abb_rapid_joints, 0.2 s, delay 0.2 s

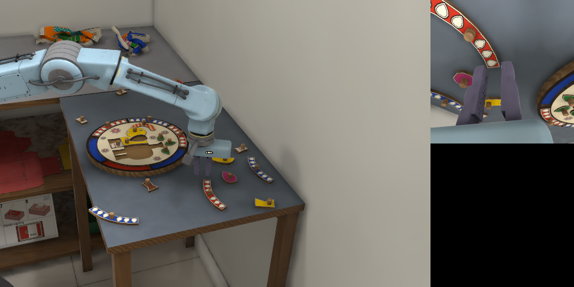R joints 25 66 9 46 -33 81 -104, 711 -259 61, -1 -1 -100, -89 45 0, 18. Torso joints 496. Base. Camera 292 -1278 831, 35 77 -53, 92 -38 6
MoveAbsJ [24.7,66.2,9.0,45.8,-32.7,81.3,-104.3], vmax, fine, tool0;
g_MoveTo 17.6;
Set_torso [496.2];
Set_base [0.0,0.0,0.0];

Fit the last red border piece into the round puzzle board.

MoveAbsJ [26.0,75.2,7.9,28.4,-35.7,91.8,-114.9], vmax, fine, tool0;
